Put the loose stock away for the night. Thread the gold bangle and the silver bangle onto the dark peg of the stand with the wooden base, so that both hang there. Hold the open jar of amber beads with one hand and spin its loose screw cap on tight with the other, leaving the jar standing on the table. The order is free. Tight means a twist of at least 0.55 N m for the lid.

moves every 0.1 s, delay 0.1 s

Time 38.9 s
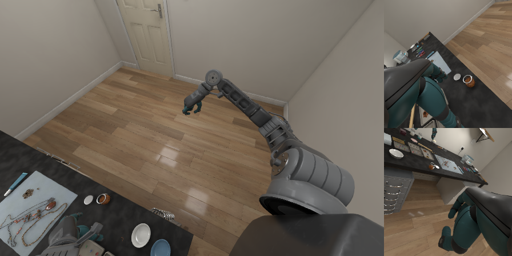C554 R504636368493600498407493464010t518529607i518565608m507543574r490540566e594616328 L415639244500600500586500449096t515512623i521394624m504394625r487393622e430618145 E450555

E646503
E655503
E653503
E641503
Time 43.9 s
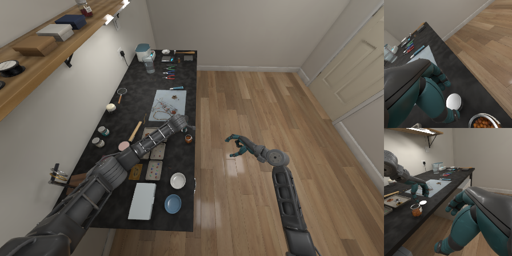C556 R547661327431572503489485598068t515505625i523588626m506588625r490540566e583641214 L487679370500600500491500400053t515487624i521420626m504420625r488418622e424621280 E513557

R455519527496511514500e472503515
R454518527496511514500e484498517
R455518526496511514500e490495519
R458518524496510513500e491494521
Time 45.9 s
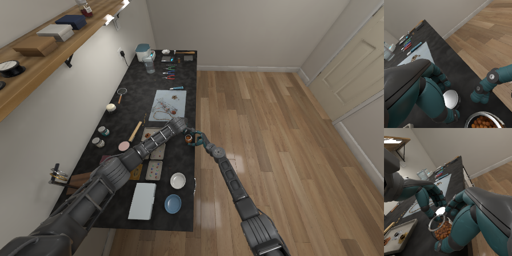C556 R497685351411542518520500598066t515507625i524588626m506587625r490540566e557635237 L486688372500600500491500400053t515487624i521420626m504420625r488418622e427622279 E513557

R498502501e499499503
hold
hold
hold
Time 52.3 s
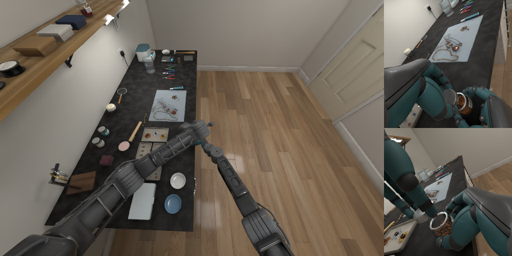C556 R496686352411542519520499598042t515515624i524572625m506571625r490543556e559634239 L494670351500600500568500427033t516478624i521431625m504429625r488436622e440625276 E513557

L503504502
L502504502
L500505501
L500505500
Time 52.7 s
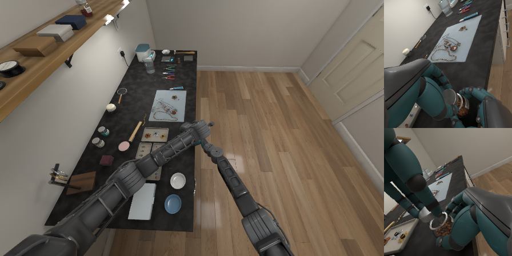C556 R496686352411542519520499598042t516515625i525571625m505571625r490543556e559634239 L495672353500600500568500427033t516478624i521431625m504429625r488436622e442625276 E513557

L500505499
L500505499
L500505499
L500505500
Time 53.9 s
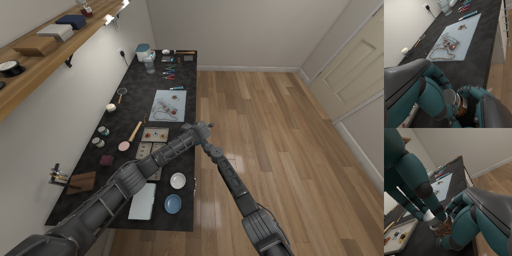C556 R496685352411542519520499598042t516515625i524571625m505571625r490543556e559634239 L495674353500600501568500427033t515478624i521431625m504429625r488436622e442626276 E513557

Lt501474492i499514496m501512496
hold
L499501500
L498501500
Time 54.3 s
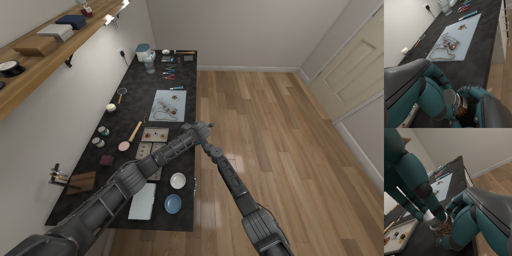C556 R496686352411542519520499598042t516514625i524571625m505571625r490543556e559634239 L495674353500600501568500427033t515478624i521431625m504429625r488436622e442626276 E513557

L498502499
L499502498
L501502498t502472492i499515496
L501502498t502469490i499517495m501513496
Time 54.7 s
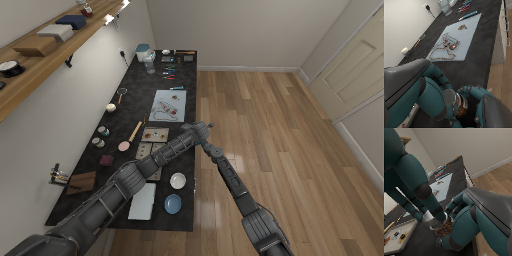C556 R496686352411542519520499598042t515514625i524571625m505571625r490543556e559634239 L494675352500600501568500427033t515478624i521431625m504429625r488436622e442626275 E513557

L502502499t503465488i499519494m501514495
L503502500t503464487i499520494m501515495
hold
L501502501
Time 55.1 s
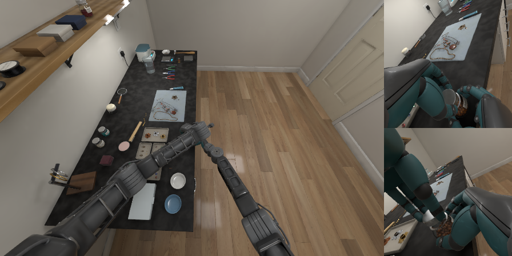C556 R496685352411542519520499598042t516514625i524571625m505570625r490543556e559634239 L495675353500600501569501427032t515477624i521431625m504429625r488436622e443626276 E513557

L500502501
L499502500
L499501499t503467488i499518494m501514495
L500501498t503466488i499519494
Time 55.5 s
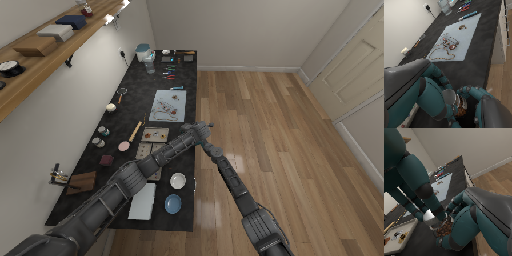C556 R496685352411542519520499598042t516514625i524571625m505570625r490543556e559634239 L495675353500600500569500427033t515478624i521431625m504429625r488436622e442626276 E513557

Lt503467488i499518494
Lt502475493i499514496m501512496
hold
hold
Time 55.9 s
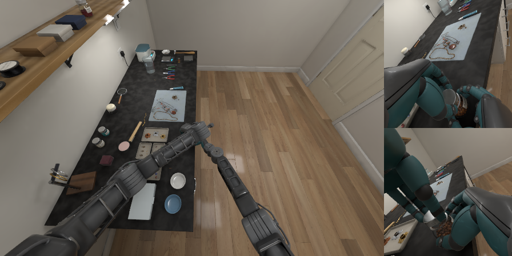C556 R496685352411542519520499598042t516514625i524571625m505570625r490543556e559634239 L495675353500600501569500427033t515478624i521431625m504429625r488436622e442626276 E513557

hold
hold
hold
L500502499
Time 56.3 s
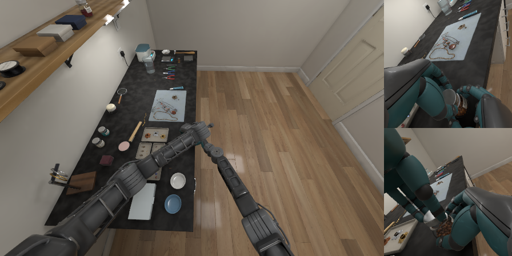C556 R496685352411542519520499598042t516514625i524571625m505570625r490543556e559634239 L495675353500600501568500427033t515478624i521431625m504429625r488436622e442626276 E513557

L500503499
L500504499
L501503499t502471490i499517495m501513495
L501502499t502467489i499519494m501514495
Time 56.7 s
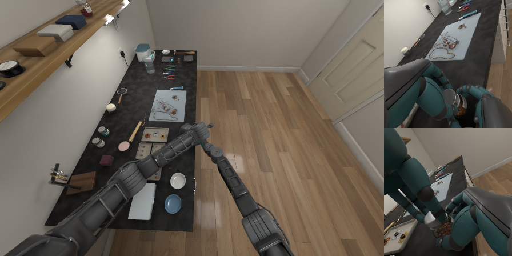C556 R496686352411542519520499598042t515514625i524570625m505570625r490543556e559634239 L494676353500600501569500427033t515478624i521431625m504429625r488436622e442626275 E513557

Lt503464487i499521494m501516495
hold
hold
Li498520493m501516494
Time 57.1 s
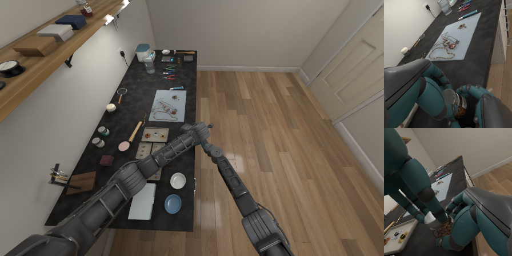C556 R496686352411542519520499598042t515514625i524570625m505570625r490543556e559634239 L495676353500600501569501427032t515477624i522431625m504428625r488436622e442626275 E513557

hold
hold
hold
hold
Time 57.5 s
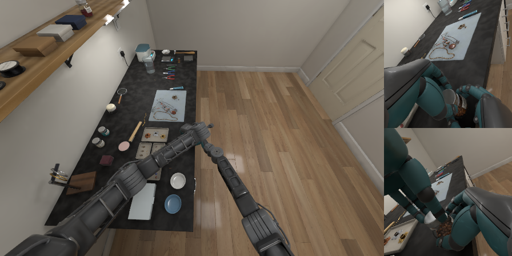C556 R496686352411542519520499598042t515514625i524570625m505570625r490543556e559634239 L495676353500600501569501427032t515477624i520431625m504429625r488436622e442626275 E513557

hold
hold
hold
hold
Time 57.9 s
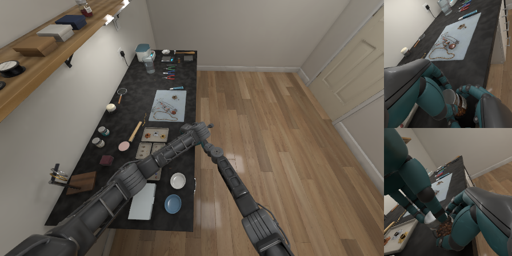C556 R496686352411542519520499598042t515514625i524570625m505570625r490543556e559634239 L495676353500600501568501427032t515477624i520431625m504429625r488436622e442626275 E513557

hold
hold
hold
hold
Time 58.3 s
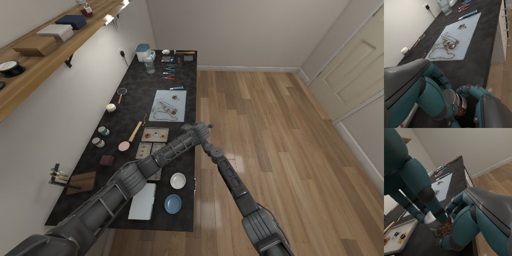C556 R496686352411542519520499598042t515514625i524570625m505570625r490543556e559634239 L495676353500600501568501427032t515477624i520431625m504429625r488436622e442626275 E513557

hold
hold
hold
hold
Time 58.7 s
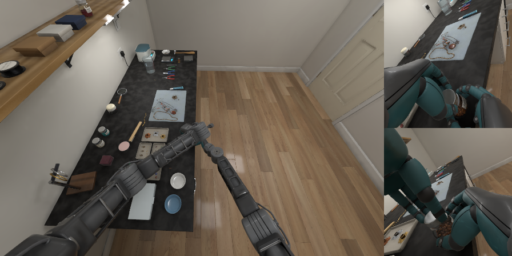C556 R496686352411542519520499598042t515514625i524570625m505570625r490543556e559634239 L495676353500600501568501427032t515477624i520431625m504429625r488436622e442626275 E513557

hold
hold
hold
hold
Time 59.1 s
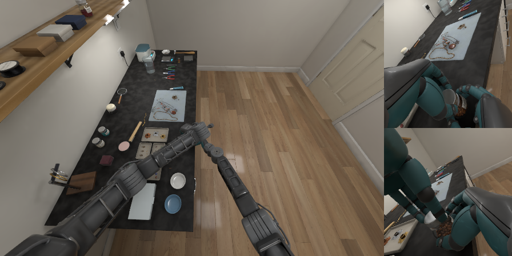C556 R496686352411542519520499598042t515514625i524570625m505570625r490543556e559634239 L495676353500600501568501427032t515477624i520431625m504429625r488436622e442626275 E513557

hold
hold
hold
hold
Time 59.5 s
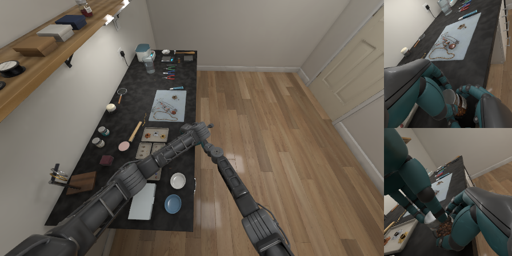C556 R496686352411542519520499598042t515514625i524570625m505570625r490543556e559634239 L495676353500600501568501427032t515477624i520431625m504429625r488436622e442626275 E513557

hold
hold
hold
hold
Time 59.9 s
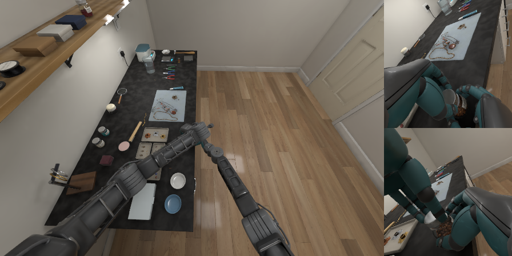C556 R496686352411542519520499598042t515514625i524570625m505570625r490543556e559634239 L495676353500600501568501427032t515477624i520431625m504429625r488436622e442626275 E513557

hold
hold
hold
hold
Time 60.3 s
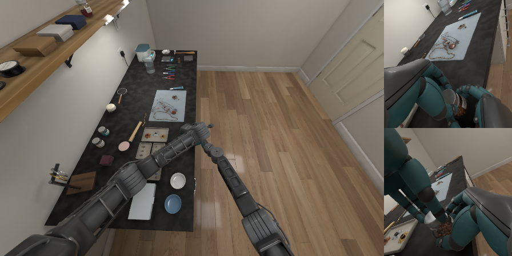C556 R496686352411542519520499598042t515514625i524570625m505570625r490543556e559634239 L495676353500600501568501427032t515477624i520431625m504429625r488436622e442626275 E513557

hold
hold
hold
hold
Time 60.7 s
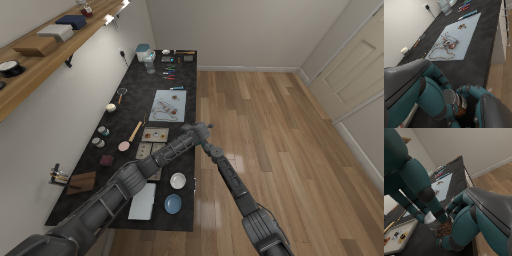C556 R496686352411542519520499598042t515514625i524570625m505570625r490543556e559634239 L495676353500600501568501427032t515477624i520431625m504429625r488436622e442626275 E513557

hold
hold
hold
hold
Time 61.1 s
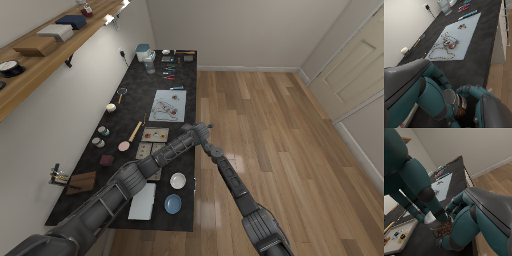C556 R496686352411542519520499598042t515514625i524570625m505570625r490543556e559634239 L495676353500600501568501427032t515477624i520431625m504429625r488436622e442626275 E513557

hold
hold
hold
hold
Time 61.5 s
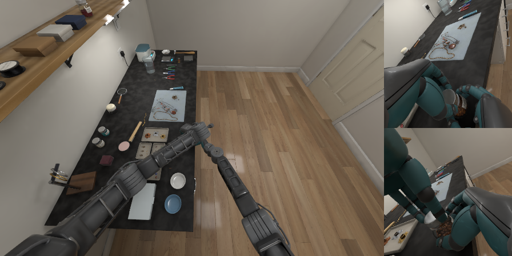C556 R496686352411542519520499598042t515514625i524570625m505570625r490543556e559634239 L495676353500600501568501427032t515477624i520431625m504429625r488436622e442626275 E513557

hold
hold
hold
hold
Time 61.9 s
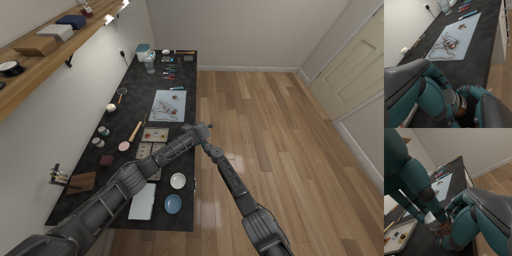C556 R496686352411542519520499598042t515514625i524570625m505570625r490543556e559634239 L495676353500600501568501427032t515477624i520431625m504429625r488436622e442626275 E513557

hold
hold
hold
hold
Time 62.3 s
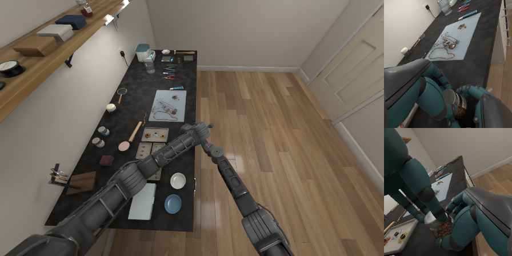C556 R496686352411542519520499598042t515514625i524570625m505570625r490543556e559634239 L495676353500600501568501427032t515477624i520431625m504429625r488436622e442626275 E513557

hold
hold
hold
hold
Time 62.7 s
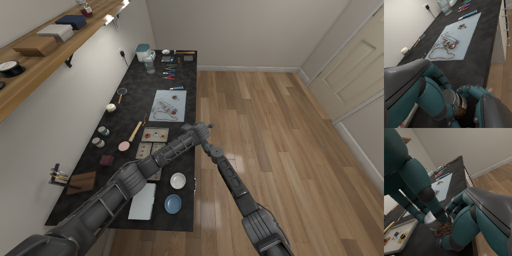C556 R496686352411542519520499598042t515514625i524570625m505570625r490543556e559634239 L495676353500600501568501427032t515477624i520431625m504429625r488436622e442626275 E513557

hold
hold
hold
hold
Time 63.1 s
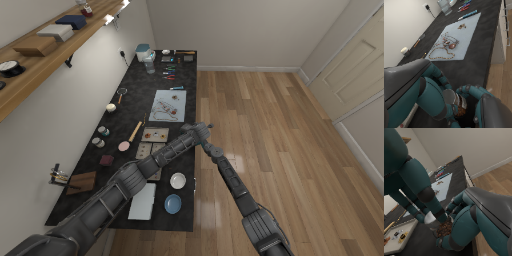C556 R496686352411542519520499598042t515514625i524570625m505570625r490543556e559634239 L495676353500600501568501427032t515477624i520431625m504429625r488436622e442626275 E513557

hold
hold
hold
hold
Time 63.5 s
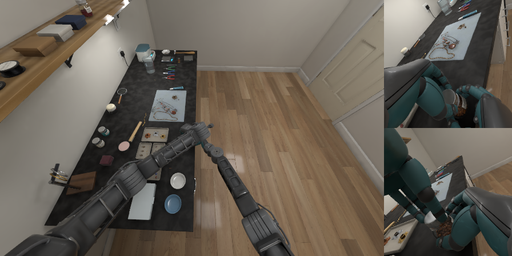C556 R496686352411542519520499598042t515514625i524570625m505570625r490543556e559634239 L495676353500600501568501427032t515477624i520431625m504429625r488436622e442626275 E513557

hold
hold
hold
hold
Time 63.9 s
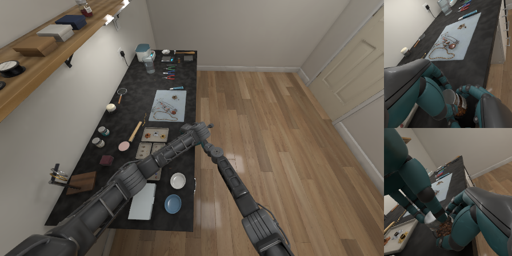C556 R496686352411542519520499598042t515514625i524570625m505570625r490543556e559634239 L495676353500600501568501427032t515477624i520431625m504429625r488436622e442626275 E513557

Lt502465487i500520494
hold
hold
L501502499499510500500
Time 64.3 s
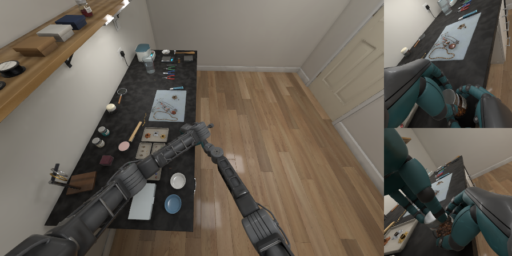C556 R496686352411542519520499598042t515514625i524570625m505570625r490543556e559634239 L495676353500600501569501427032t515477624i521431625m504429625r488436622e442626275 E513557

L501502498499521500500
L500502498500532500500
L501502498500539500500
L500502498499542500500e457497500
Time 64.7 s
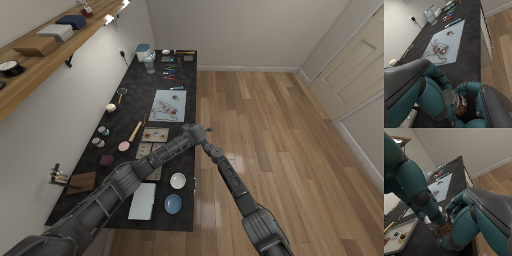C556 R496686352411542519521499598042t516514625i524570625m505570625r490543556e559634239 L495676352500600501540501408032t515477624i521432625m504429625r488436622e430628274 E513557

L500503498499542500500
L499503498500542500500
L499503497500543500500
L499503498499543500500
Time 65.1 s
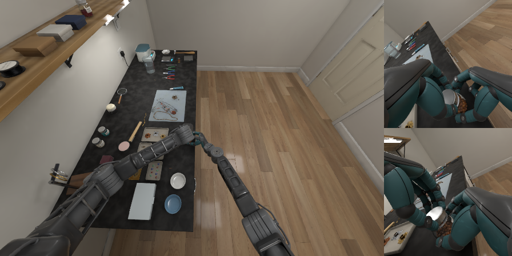C556 R496685352411542519521499598042t516514625i524570625m505570625r490543556e559634239 L495676351500600500481500402032t515477624i521432625m504429625r488436622e415624275 E513557

L499503498499543500500e477481509
L499504498499542500500
L498504498499541500500
L498504497499541499500e499483512
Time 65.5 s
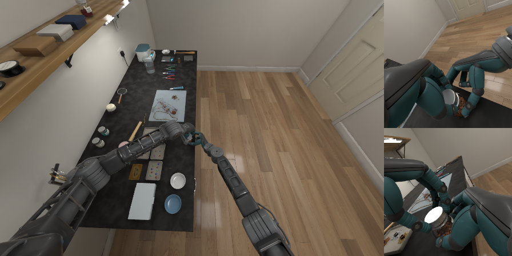C556 R496685352411542519521499598042t516514625i524570625m505570625r490543556e559634239 L495676351499600500428499431032t515478624i521432625m504429625r488436622e409616279 E513557

L498504497499540499500e506486512
L498504498500540500500
L498504498500542500500
L498504498499543500500
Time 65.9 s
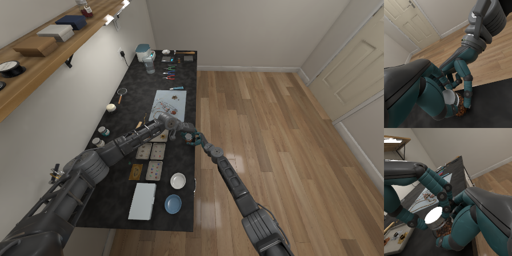C556 R496686352411542519521499598042t516514625i524570625m505570625r490543556e559634239 L494676350500600500402500481032t515478624i521432625m504429625r488436622e414612284 E513557

L498504498499543500500
L499504498499538501500
L499504498499531501500
L500504497499520501500
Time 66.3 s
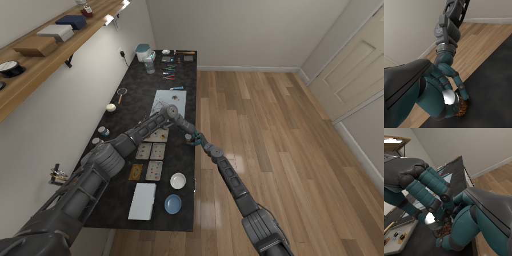C556 R496686352411542519521499598042t516514625i524570625m505570625r490543556e559634239 L493676351500600500407500537032t516478624i521432625m504429625r488436622e430607289 E513557

L500504497
hold
L500504498500501500500
hold
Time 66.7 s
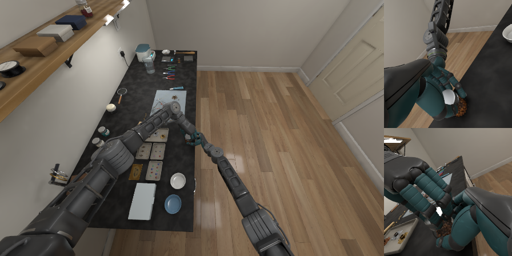C556 R496686352411542519521499598042t515514625i524570625m505570625r490543556e559634239 L493676351500600500412500547032t515478624i521433625m504429625r488436622e434606290 E513557

hold
hold
Lt503464486i499517494m501514495
hold
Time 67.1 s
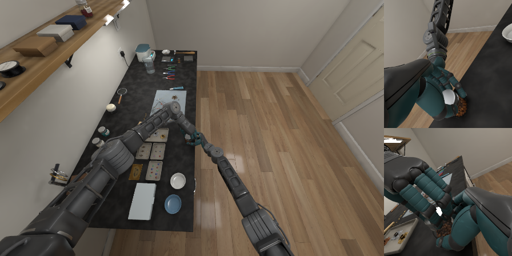C556 R496686352411542519521499598042t515514625i524570625m505570625r490543556e559634239 L493676351500600500412500548032t516478624i521433625m504429625r488436622e434606290 E513557

hold
hold
hold
hold
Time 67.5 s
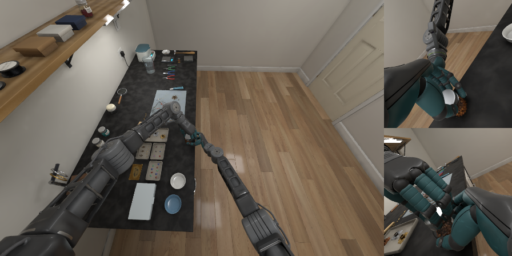C556 R496686352411542519521499598042t515514625i524570625m505570625r490543556e559634239 L493676351500600500412500548032t516478624i522433625m504429625r488436622e434606290 E513557

hold
hold
hold
hold
